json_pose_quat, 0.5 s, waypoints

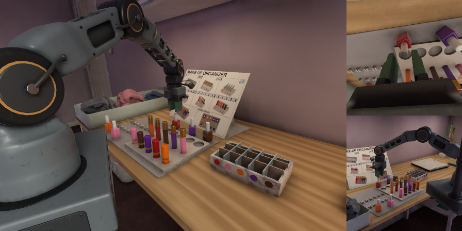R 498 397 114, 0 0 -100, 37 -93 0, 30. Base. Camera 196 -352 358, 34 88 -33, 93 -38 -5
{"arm": {"position": [0.498, 0.397, 0.114], "rotation": [0.001, 0.982, 0.191, -0.001], "gripper": 0.030}, "base": [0.000, 0.000, 0.000]}

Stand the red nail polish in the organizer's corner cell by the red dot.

{"arm": {"position": [0.498, 0.398, 0.076]}}
